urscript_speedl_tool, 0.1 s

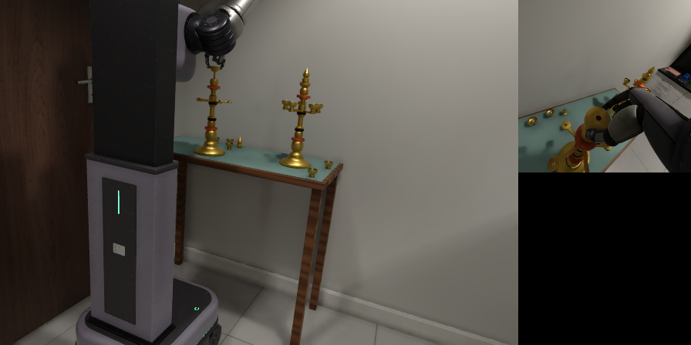R -186 -41 1493, -5 89 45, 99 0 12, 25, tips 13 13 104, 13 63 105, 5 38 53, -8 36 47. Base. Camera 1089, 2 25 97, 100 -10 0

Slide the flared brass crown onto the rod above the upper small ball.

speedl(in_tool([-0.034, 0.000, 0.061, 0.00, 0.00, 0.00]), a=5)
rq_move(224)
set_thumb([-0.010, -0.065, 0.015])
set_index([-0.010, 0.068, 0.020])
set_middle([0.000, 0.000, 0.000])
set_ring([0.000, 0.000, 0.000])
set_base([0.000, 0.000, 0.00])
